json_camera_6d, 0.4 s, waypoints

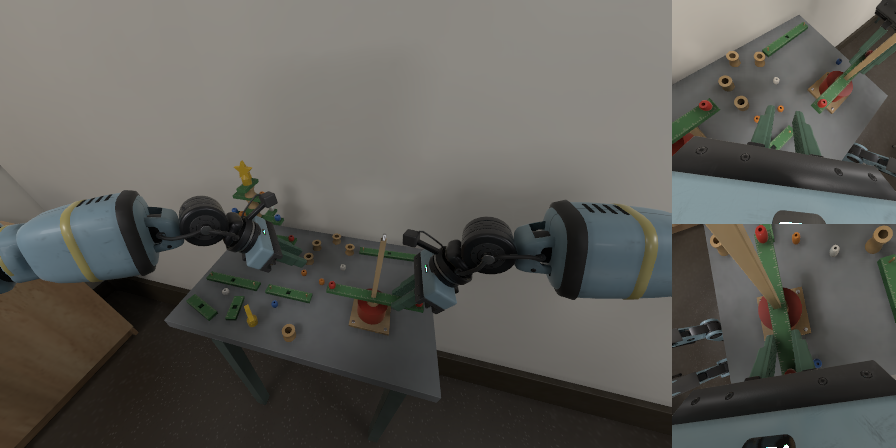R 134 159 478, -48 61 62, 24 -59 77, 23. L -87 75 512, 65 39 65, 38 57 -73, 26. Base. Head 0 38. Camera 1299, 0 -79 -62
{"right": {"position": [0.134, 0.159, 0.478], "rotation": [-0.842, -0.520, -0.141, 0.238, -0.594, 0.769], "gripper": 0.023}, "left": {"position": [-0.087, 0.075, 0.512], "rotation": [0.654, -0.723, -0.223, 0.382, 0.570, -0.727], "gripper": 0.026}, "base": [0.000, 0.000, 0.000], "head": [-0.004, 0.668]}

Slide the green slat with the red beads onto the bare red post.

{"right": {"position": [0.134, 0.159, 0.478], "rotation": [-0.843, -0.520, -0.141, 0.238, -0.594, 0.769], "gripper": 0.034}, "left": {"position": [-0.087, 0.075, 0.512], "rotation": [0.655, -0.722, -0.223, 0.382, 0.570, -0.727], "gripper": 0.026}, "base": [0.000, 0.000, 0.000], "head": [-0.003, 0.668]}
